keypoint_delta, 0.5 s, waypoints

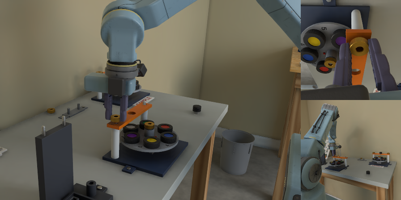R -53 253 633, 0 100 0, -98 0 19, 21. Base. Camera 367, 2 32 95, 100 -5 0

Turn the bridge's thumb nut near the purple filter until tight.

R493500492467500474529500525 B500500500
